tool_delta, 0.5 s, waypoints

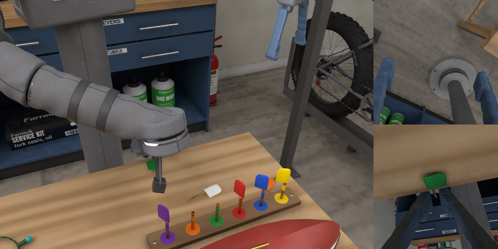R -88 520 620, -19 73 66, -96 0 -28, 13. L 266 337 824, 0 100 0, -71 0 -70, 124. Camera 532, 0 58 81, 100 0 0

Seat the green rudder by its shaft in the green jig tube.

R501500501500500500487 L500500500
